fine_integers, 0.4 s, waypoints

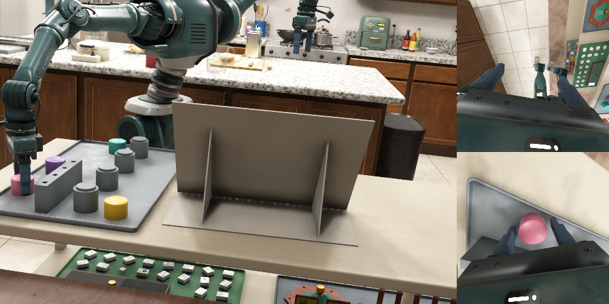R 109 -778 29, -1 0 -100, -85 53 0, 69. L 372 282 310, 0 0 -100, 0 -100 0, 110. Base. Camera 1040 -1583 494, -43 85 -29, 88 47 8
10935,-77787,2887,15249,-27416,-46,6889,37188,28229,31017,31405,12,15,11000,0,0,0

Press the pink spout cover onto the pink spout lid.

10944,-77709,2887,15248,-27411,-50,1464,37189,28231,31015,31407,11,13,11000,14,-7,0
